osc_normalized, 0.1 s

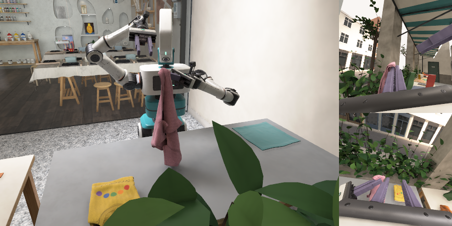R 477 -189 1347, 89 -6 -44, -1 -99 11, 43. L 545 -123 1262, 53 -78 33, -85 -48 22, 3. Base. Camera 1498 -323 1478, -90 22 -38, 24 97 0

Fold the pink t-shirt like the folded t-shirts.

[-0.024, -0.092, -0.072, 0.020, -0.011, 0.083, 0.33, -0.004, 0.044, 0.001, 0.020, 0.001, 0.072, 0.98, 0.000, 0.000, 0.000]
